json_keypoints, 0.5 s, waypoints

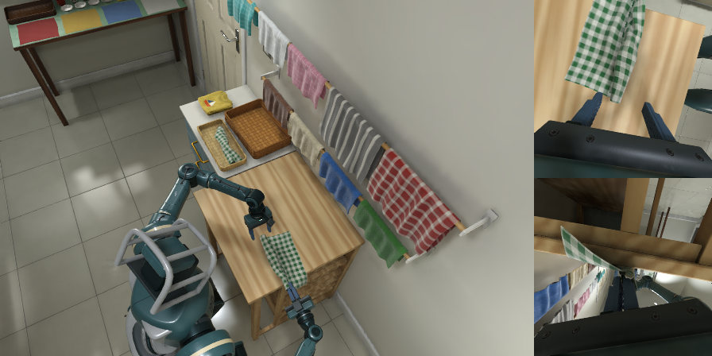R 455 -75 21, 8 100 -1, -92 7 -38, 4. L 446 166 90, 1 -26 -97, -100 1 -1, 69. Base. Camera 76 -468 1510, 30 50 -81, 88 -48 3
{"right": {"points": [445.2, -194.2, 21.7, 465.5, -75.4, 25.5, 443.5, -73.7, 16.4]}, "left": {"points": [445.3, 197.0, 205.9, 401.8, 166.0, 89.5, 491.2, 165.5, 90.6]}, "base": [0.0, 0.0, 0.000]}

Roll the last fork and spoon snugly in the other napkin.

{"right": {"points": [448.2, -194.5, 20.7, 469.3, -75.8, 20.6, 445.5, -74.0, 19.6]}, "left": {"points": [445.3, 197.0, 205.6, 401.7, 166.0, 89.2, 491.2, 165.5, 90.3]}, "base": [0.0, 0.1, 0.000]}
